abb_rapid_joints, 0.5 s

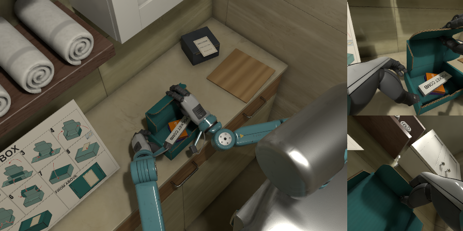R joints 28 22 -58 99 -81 -60 98, 557 -98 1029, 95 -4 -30, 30 0 95, 0, tips 16 46 122, 22 59 126, 4 59 127. L joints 26 14 -30 101 27 -62 51, 512 28 929, 0 -63 -78, -100 -4 3, 70, tips 18 -5 124, 24 -90 125, 4 -90 125. Torso joints 361. Base. Camera 30 366 2010, 40 -35 -84, -71 -71 -4
T_ROB_R: MoveAbsJ [27.8,22.0,-58.4,98.6,-80.7,-60.0,98.3], vmax, fine, tool0;
T_ROB_R: g_MoveTo 0.0;
T_ROB_R: Set_thumb [15.6,46.1,122.0];
T_ROB_R: Set_index [22.2,58.5,126.4];
T_ROB_R: Set_middle [4.3,59.1,126.8];
T_ROB_L: MoveAbsJ [26.1,14.0,-30.0,101.4,27.3,-61.8,50.5], vmax, fine, tool0;
T_ROB_L: g_MoveTo 69.8;
T_ROB_L: Set_thumb [18.1,-4.9,124.3];
T_ROB_L: Set_index [23.6,-89.5,125.3];
T_ROB_L: Set_middle [3.8,-90.0,125.3];
Set_torso [361.3];
Set_base [0.0,0.0,0.0];

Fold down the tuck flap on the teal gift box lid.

T_ROB_R: MoveAbsJ [29.3,23.7,-54.9,109.7,-56.7,-59.8,77.4], vmax, fine, tool0;
T_ROB_R: g_MoveTo 3.2;
T_ROB_R: Set_thumb [15.2,42.6,122.2];
T_ROB_R: Set_index [22.2,61.8,126.8];
T_ROB_R: Set_middle [4.2,61.9,127.1];
T_ROB_L: MoveAbsJ [25.8,13.6,-30.7,100.0,26.5,-61.9,50.6], vmax, fine, tool0;
T_ROB_L: g_MoveTo 69.9;
T_ROB_L: Set_thumb [15.0,-5.2,124.3];
T_ROB_L: Set_index [20.6,-89.8,125.3];
T_ROB_L: Set_middle [3.8,-90.2,125.3];
